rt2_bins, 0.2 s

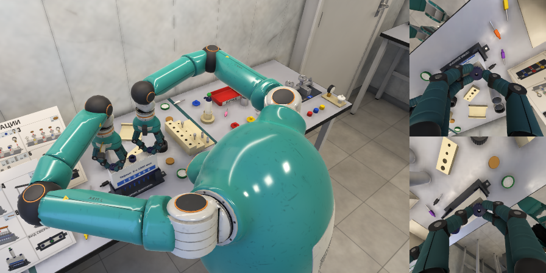R 405 -33 168, 0 0 -100, -84 -54 0, 14, tips 0 -16 145, 12 16 146, -12 15 147. L 453 99 169, 0 1 -100, 83 55 1, 14, tips 0 16 145, 12 -15 147, -12 -15 146. Base. Camera -146 509 924, 38 -63 -67, -84 -55 4

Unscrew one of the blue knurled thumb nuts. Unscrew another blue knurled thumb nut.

0 128 129 128 128 128 209 255 128 128 128 128 128 128 128 128 128 128 128 127 128 128 208 254 128 128 128 128 128 128 128 128 128 128 128 128
